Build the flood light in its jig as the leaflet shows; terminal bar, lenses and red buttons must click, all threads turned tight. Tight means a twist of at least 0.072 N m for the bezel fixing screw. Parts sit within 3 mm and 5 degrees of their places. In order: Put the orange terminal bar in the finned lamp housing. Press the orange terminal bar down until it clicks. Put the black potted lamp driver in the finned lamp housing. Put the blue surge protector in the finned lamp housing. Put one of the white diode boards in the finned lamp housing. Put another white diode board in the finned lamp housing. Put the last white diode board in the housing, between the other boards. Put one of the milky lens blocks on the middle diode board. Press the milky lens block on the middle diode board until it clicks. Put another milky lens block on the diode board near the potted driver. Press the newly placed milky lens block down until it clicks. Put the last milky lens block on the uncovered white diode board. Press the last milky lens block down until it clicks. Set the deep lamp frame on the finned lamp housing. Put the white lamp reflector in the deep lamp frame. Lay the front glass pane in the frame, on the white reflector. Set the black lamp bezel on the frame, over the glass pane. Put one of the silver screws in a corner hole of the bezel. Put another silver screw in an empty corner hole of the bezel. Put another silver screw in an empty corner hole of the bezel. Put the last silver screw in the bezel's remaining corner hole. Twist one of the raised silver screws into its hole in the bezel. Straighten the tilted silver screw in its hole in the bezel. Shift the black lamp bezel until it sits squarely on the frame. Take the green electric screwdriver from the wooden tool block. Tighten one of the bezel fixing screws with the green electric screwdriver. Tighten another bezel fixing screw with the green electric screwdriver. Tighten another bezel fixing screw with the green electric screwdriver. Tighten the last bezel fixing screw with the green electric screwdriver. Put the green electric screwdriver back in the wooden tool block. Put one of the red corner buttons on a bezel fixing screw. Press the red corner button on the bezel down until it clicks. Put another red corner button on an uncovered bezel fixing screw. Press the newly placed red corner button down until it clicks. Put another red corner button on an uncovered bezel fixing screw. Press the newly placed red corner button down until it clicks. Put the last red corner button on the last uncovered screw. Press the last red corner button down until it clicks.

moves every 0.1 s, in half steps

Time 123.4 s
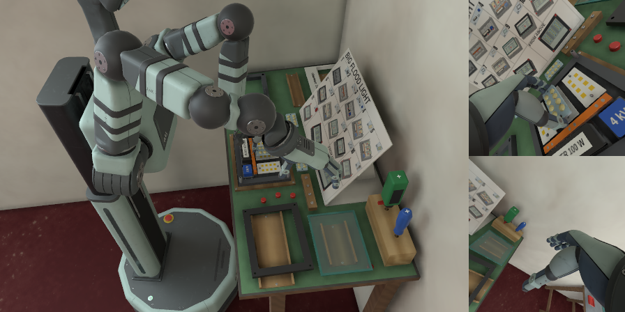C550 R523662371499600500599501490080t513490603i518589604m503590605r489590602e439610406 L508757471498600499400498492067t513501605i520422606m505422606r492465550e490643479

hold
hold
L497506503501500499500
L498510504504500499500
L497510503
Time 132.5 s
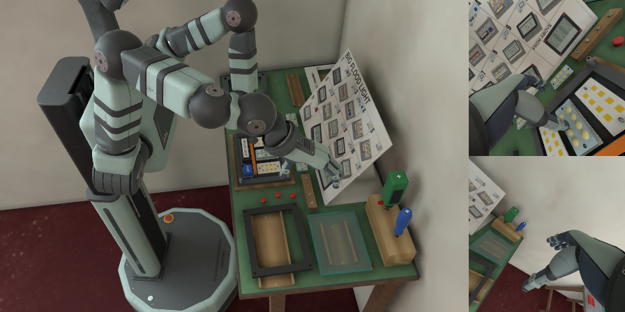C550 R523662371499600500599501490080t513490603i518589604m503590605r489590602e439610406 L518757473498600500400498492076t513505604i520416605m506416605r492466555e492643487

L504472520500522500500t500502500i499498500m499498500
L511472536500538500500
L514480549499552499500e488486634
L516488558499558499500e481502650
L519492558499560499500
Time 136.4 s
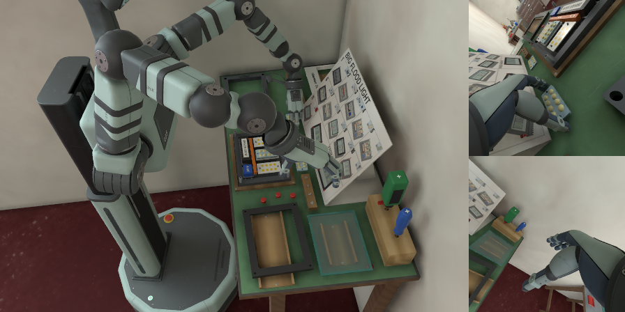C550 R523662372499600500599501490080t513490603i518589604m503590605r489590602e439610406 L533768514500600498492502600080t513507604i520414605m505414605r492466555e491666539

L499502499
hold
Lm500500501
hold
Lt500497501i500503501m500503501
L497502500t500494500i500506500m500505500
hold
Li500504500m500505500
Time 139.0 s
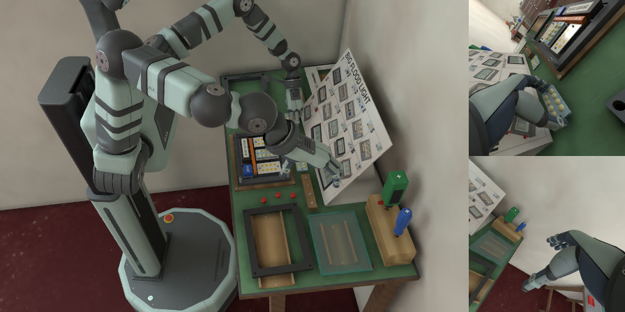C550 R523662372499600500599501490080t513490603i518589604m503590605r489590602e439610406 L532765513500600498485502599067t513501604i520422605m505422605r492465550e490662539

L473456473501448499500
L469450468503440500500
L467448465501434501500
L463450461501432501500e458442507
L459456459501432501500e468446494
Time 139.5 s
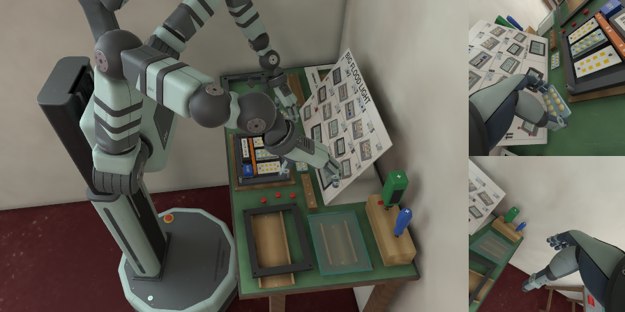C550 R523662372499600500599501490080t513490603i518589604m503590605r489590602e439610406 L524754505500600499436501577067t513501604i520422605m505422605r492465550e480646542

L456468453503432503500e487454474
L453480450503432503500e510462448
L455496452503436503500e532474421
L459510456501438501500
L463520461501444501500
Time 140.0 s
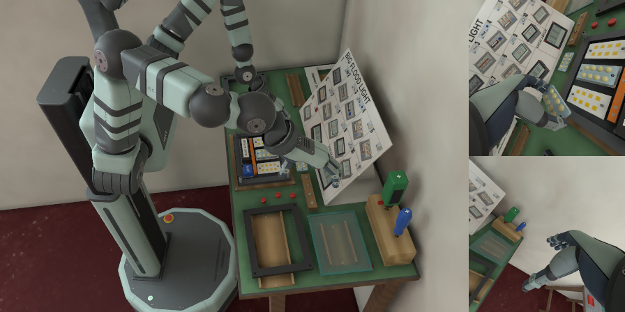C550 R523662372499600500599501490080t513490603i518589604m503590605r489590602e439610406 L513750493498600500404498529067t513501604i520422605m505422605r492465550e483637527

L468520464500450500500
L472520469499456501500
L477518475497464500500
L483516483499474499500
L491514492500486500500
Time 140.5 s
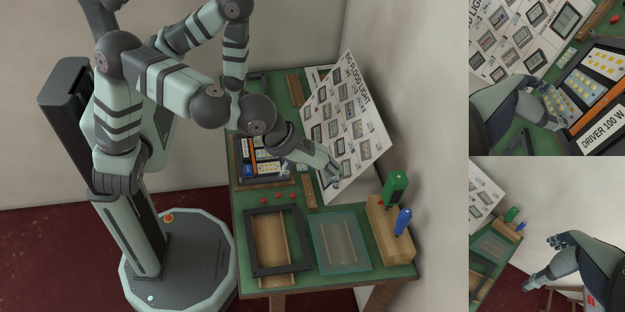C550 R523662371499600500599501490080t513490603i518589604m503590605r489590602e439610406 L507755486498600499400498497067t513501604i520422605m505422605r492465550e490639490

L497512500500494500500
hold
L497502503
L497500500
L497500500
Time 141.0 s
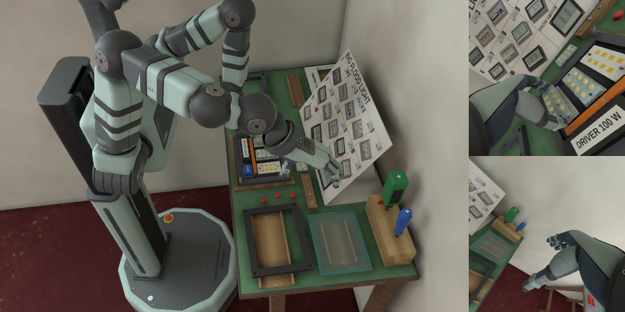C550 R523662371499600500599501490080t513490603i518589604m503590605r489590602e439610406 L507757486498600499400498492067t513501604i520422605m505422605r492465550e491641487

hold
hold
hold
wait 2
L499500501t501494501i499504501m500503501
hold
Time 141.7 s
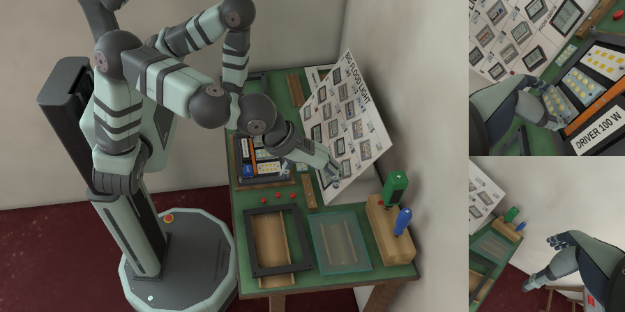C550 R523662371499600500599501490080t513490603i518589604m503590605r489590602e439610406 L507757486498600499400498492067t513501604i520422605m505421605r492465550e491641487

hold
hold
L499506501504498502500
L499512501507498502500
L500510500507498502500
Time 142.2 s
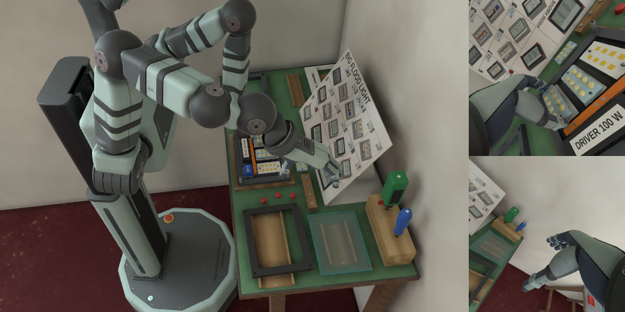C550 R523662371499600500599501490080t513490603i518589604m503590605r489590602e439610406 L507759486497600502400497491067t513501605i519422606m505422606r492465550e491643484

L500506500
hold
hold
Lt499494500i500503500
hold
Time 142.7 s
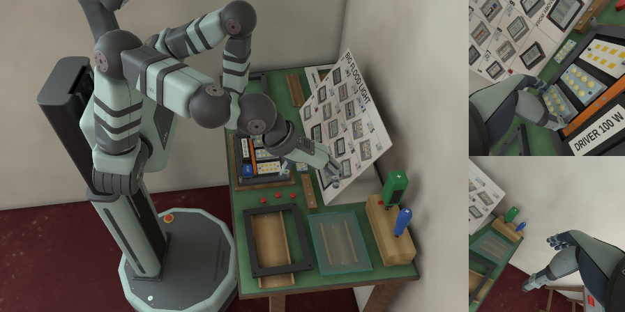C550 R523662371499600500599501490080t513490603i518589604m503590605r489590602e439610406 L507760486496600503400497491067t513501604i520422605m505422606r492465550e491644483

hold
hold
hold
L497500500500502497500
L496500498502502496500
L496502498
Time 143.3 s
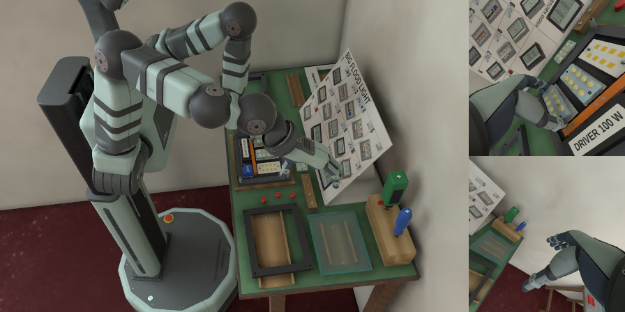C550 R523662371499600500599501490080t513490603i518589604m503590605r489590602e439610406 L507760486498600503400498492067t512501604i520422605m505422606r492465550e491644481

hold
L499502499
L499504501
hold
L499502501
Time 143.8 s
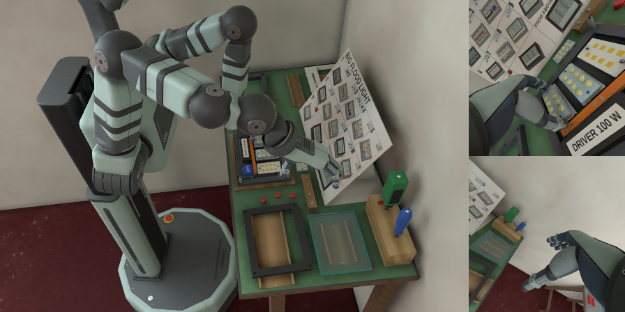C550 R523662371499600500599501490080t513490603i518589604m503590605r489590602e439610406 L507761486498600504400498492067t512501604i520422605m505422606r492465550e492645480

hold
L497502500
hold
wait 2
L499500501t501495501
Lt500498500i500501500m500501500
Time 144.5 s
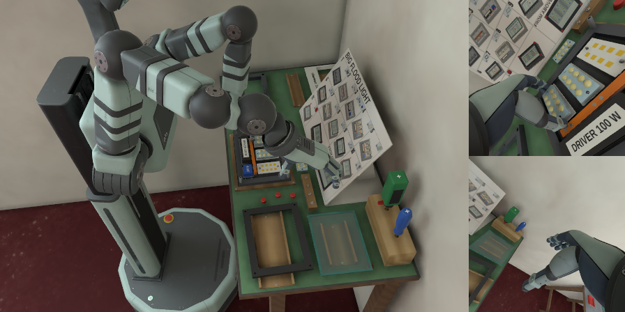C550 R523662371499600500599501490080t513490603i518589604m503590605r489590602e439610406 L507761486498600504400498492067t512501604i520422605m505422606r492465550e492646480

L499498501t500501500i500499500m500499500
L497498500
Lt500501500i500499500m500499500
Lt500501500i500499500m500499500
Lt500503500i500497500m500497500
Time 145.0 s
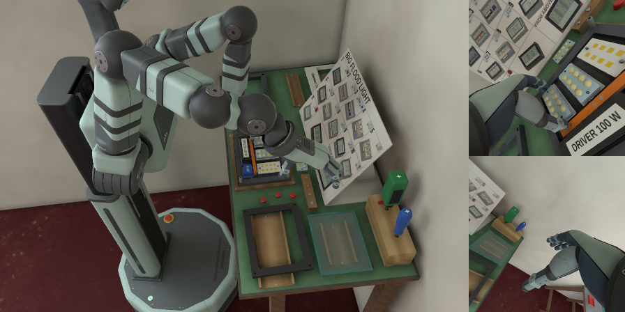C550 R523662371499600500599501490080t513490603i518589604m503590605r489590602e439610406 L507761486498600504400498492070t512503604i520421605m505421606r492465550e492646480

Lt500503500i500496500m500496500r500501502
Lr500501504
Lr500501504
hold
Lt500499500r500500502
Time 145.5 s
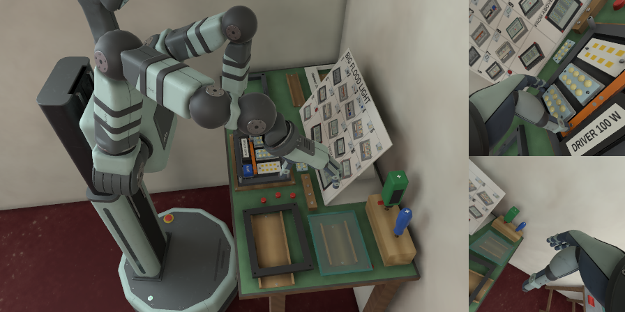C550 R523662371499600500599501490080t513490603i518589604m503590605r489590602e439610406 L507761486498600504400498492077t512506604i520417605m506417606r492466554e492646480

L499496501
L499494501
L497492500
L497490500
L500490500
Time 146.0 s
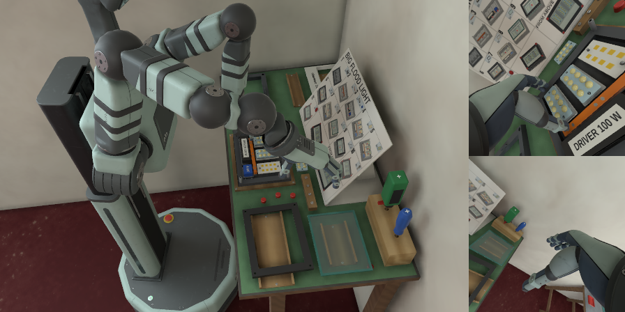C550 R523662371499600500599501490080t513490603i518589604m503590605r489590602e439610406 L507759486498600504400498492076t512505604i520417605m506417606r492466555e491644480

L515492502
L530496503
L535498504
L532500503
L530500503
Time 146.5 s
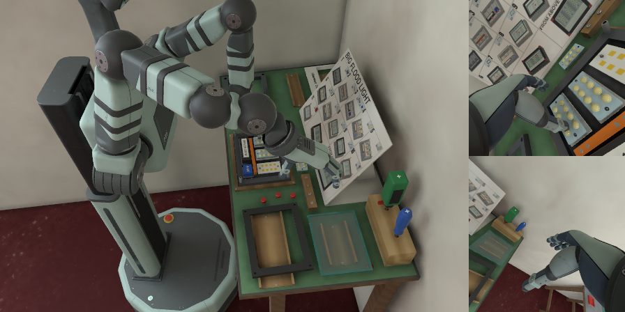C550 R523662371499600500599501490080t513490603i518589604m503590605r489590602e439610406 L514759486498600504400498492076t512505604i520417605m506417606r492466555e491642486

L527498503
L515498502
hold
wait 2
L497502500
L497504500
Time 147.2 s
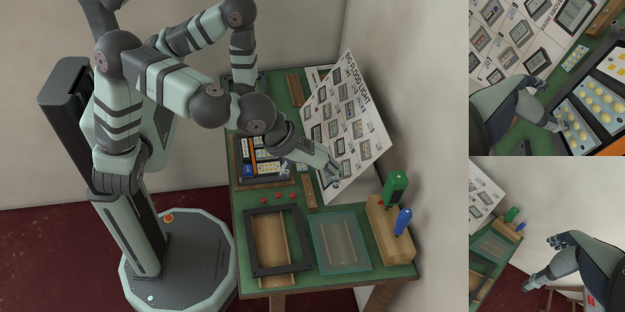C550 R523662371499600500599501490080t513490603i518589604m503590605r489590602e439610406 L517759487498600504400498492076t512505604i520417605m506417606r492466555e492642489

L499510499
L500512500
L499512501
L496516501t501499501
L496520501
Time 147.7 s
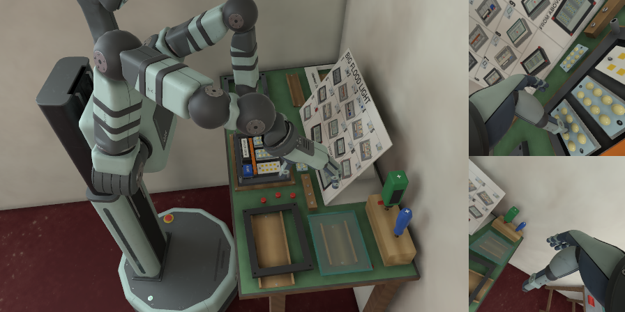C550 R523662371499600500599501490080t513490603i518589604m503590605r489590602e439610406 L518760486498600503400498492078t511507603i520417605m506417606r492466555e493643489

L494522502t502497501
L493522504t503496501
Lt504495502
Lt505494502
hold
L491516505t506493502
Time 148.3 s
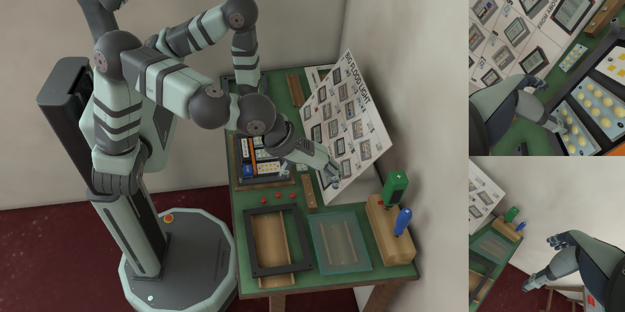C550 R523662371499600500599501490080t513490603i518589604m503590605r489590602e439610406 L518761486496600503400496492079t510508604i520417605m506417606r492466555e493643490

L491508505
L491496505t507493502
L493490504
L496486501t505495501
L500486500t502497500
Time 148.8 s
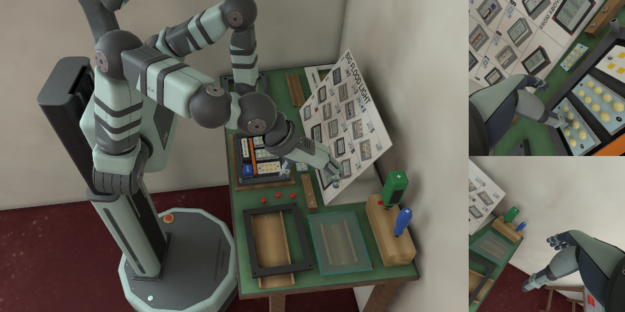C550 R523662371499600500599501490080t513490603i518589604m503590605r489590602e439610406 L517759487497600503400497492073t516502606i520417605m506417606r492466555e492642489

L500486500t498502499
L499490501t496505499
L498492504
L502484514
L510472529499500499500
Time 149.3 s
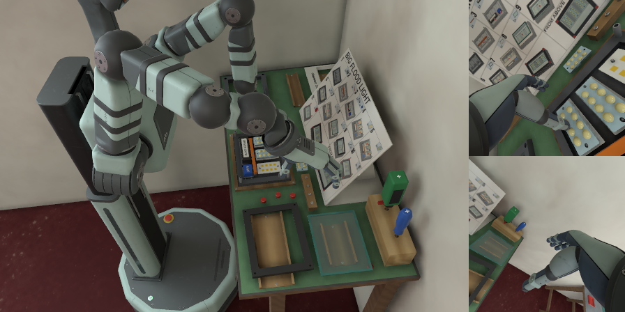C550 R523662371499600500599501490080t513490603i518589604m503590605r489590602e439610406 L518756488498600504400498492076t513505605i520417605m506417606r492466555e490639490

L516462548497500497500
L518458562495500497500
L519458566
L519460563496500498500
L518468553497500497500
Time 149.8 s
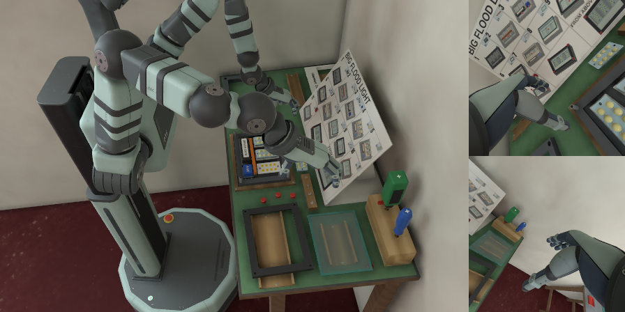C550 R523662372499600500599501490080t513490603i518589604m503590605r489590602e439610406 L523746502500600501400500492076t513505605i520417605m506417606r492466555e483631512

L513476539497500497500
L507488520
L501494507
hold
hold
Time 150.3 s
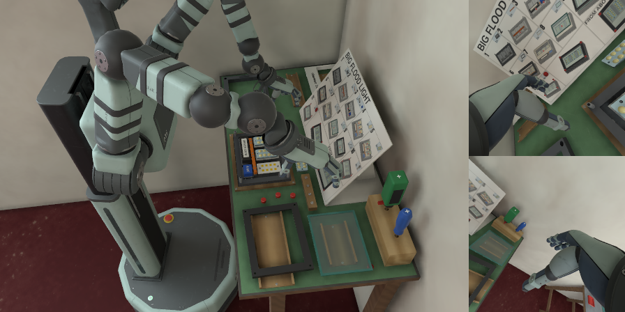C550 R523662371499600500599501490080t513490603i518589604m503590605r489590602e439610406 L525743508501600499400501492076t513505605i520417605m506417606r492466555e479629519

B500501501
B497507510
B491519527
B484533545
B479542558
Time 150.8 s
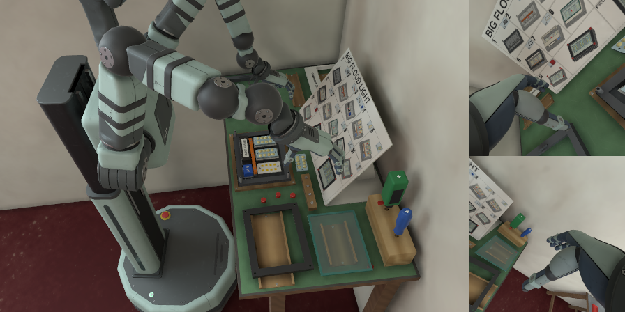C550 R526663384498600501600502497080t513490603i518589604m503590605r489590602e439610416 L518743521501600500401501485076t513505605i520417605m506417606r492466555e472629531

B476547565
L497500505 B477546564
B480539555
B486528539
B493514520
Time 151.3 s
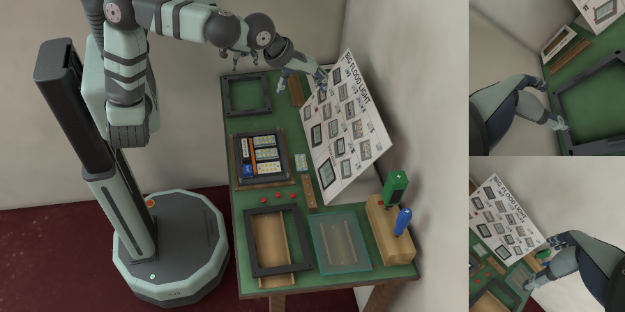C550 R525661436499600499599501517080t513490603i518589604m503590605r489590602e436610444 L490743567502600499406501465076t513505605i520417605m505417606r492466555e445629564

hold
hold
hold
hold
hold
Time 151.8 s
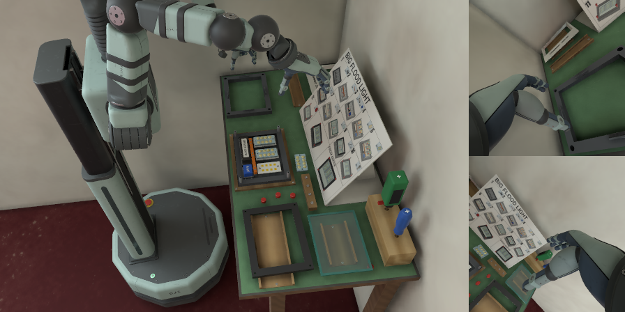C550 R527662435499600500598501518080t513490603i518589604m503590605r489590602e435610446 L490743566501600500407501464076t513505605i520417605m505417606r492466555e444629565

hold
hold
hold
hold
hold
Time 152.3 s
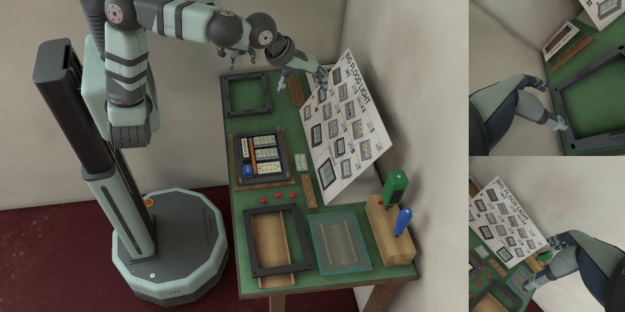C550 R526662436499600500598501518080t513490603i518589604m503590605r489590602e435610446 L490743567501600500407501464076t513505605i520417605m505417606r492466555e443629565

hold
Rr500497501
Ri501500500m501500500r500480500
Ri502500500r501451484
Rm502500500r502449462
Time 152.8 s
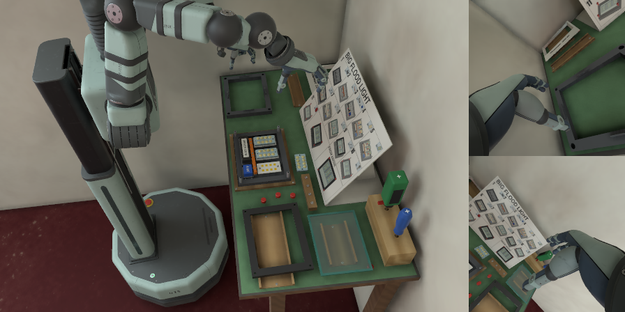C550 R526662436499600500598501518080t513490603i519589604m504590605r490566601e435610446 L490743567501600500407501464076t513505605i520417605m505417606r492466555e443629565

Rr502467457
Rr501490472
Rr501499489
Rr500500495
R499506501500498500500t500502501i500497501m500498500r500501496
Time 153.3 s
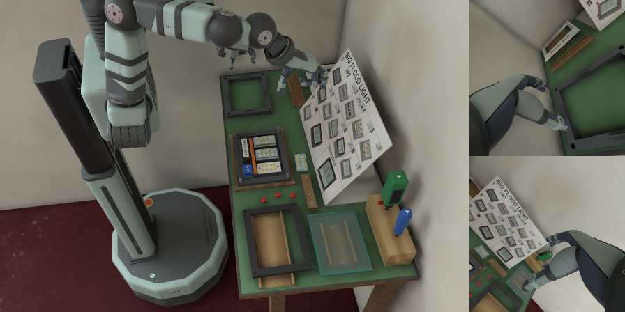C550 R526662436499600500598501518080t513489603i520589604m505590605r492533558e435610446 L490743567501600500407501464076t513505605i520417605m505417606r492466555e443629565

R501526507500490500500t500503501i500496501m500499500
R503550516500480500500t500516504i500490503m500492501r500500498
R506576522501468499500t500501500i500499500m500498500
R507594526501460499500t500499500m500499500
R507608529501458499500
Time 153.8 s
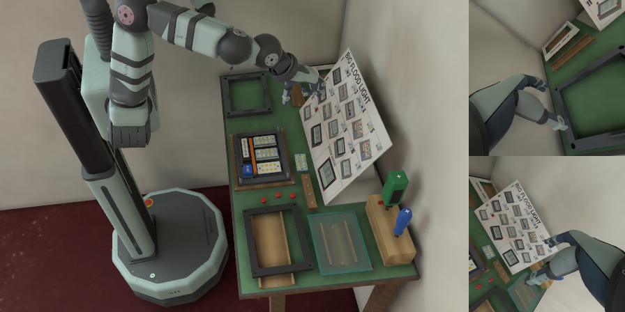C550 R527676440499600500592501538076t513495605i520582606m505585606r492533555e442612445 L490743567501600500407501464076t513505605i520417605m505417606r492466555e443629565

R508612530499456499500r500500501
R508614530499454499500
R507614532501454499500
R507614532501454499500
R508614530501454499500
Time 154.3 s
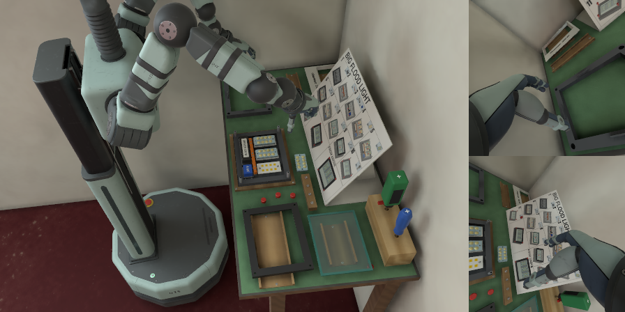C550 R530703448500600500573500569078t513493604i519582606m505586606r492533556e461621441 L490743567501600500407501464076t513505605i520417605m505417606r492466555e443629565

R509614532501452499500
R508614530501454499500
R507614532500454500500
R507614532500454500500
R507614532501454499500
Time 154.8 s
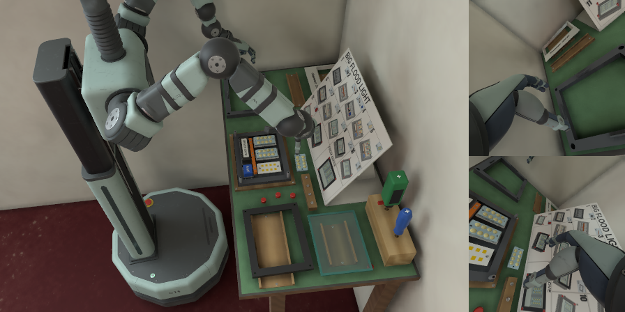C550 R532733456499600501538500593078t513493604i519582606m505586606r492533556e482642438 L490743567501600500407501464076t513505605i520417605m505417606r492466555e443629565

R508608530501456499500
R507598526500460497500
R504584523500466497500
R502562517500474500500
R501542510500484500500
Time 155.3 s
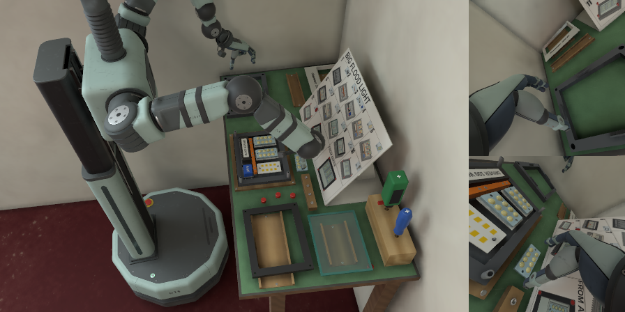C550 R534759464500600502503498600078t513493604i519582606m505586606r492533556e492667436 L490743567501600500407501464076t513505605i520417605m505417606r492466555e443629565

R500526503
R497514500
R499506499500500500500
hold
hold
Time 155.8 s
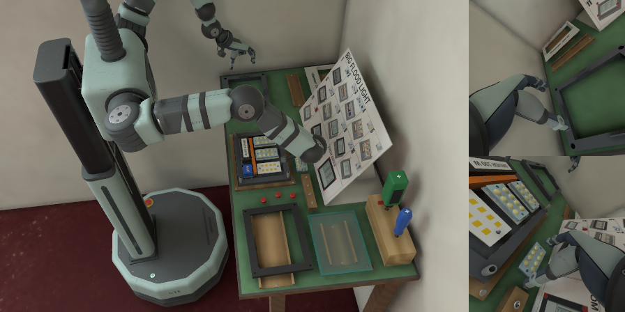C550 R535764464499600501497499600078t513493604i519582606m505586606r492533556e493672435 L490743567501600500407501464076t513505605i520417605m505417606r492466555e443629565

hold
hold
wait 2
R496496501
hold
hold
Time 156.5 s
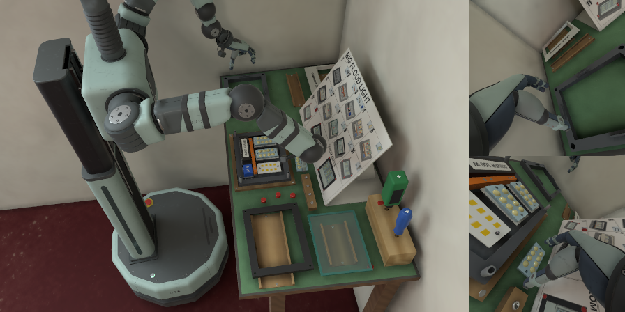C550 R535764465499600502498498600078t513493604i519582606m505586606r492533556e493671435 L490743567501600500407501464076t513505605i520417605m505417606r492466555e443629565

hold
R494502502500498500500
R491506505
R493508504
R496510501
R497514500
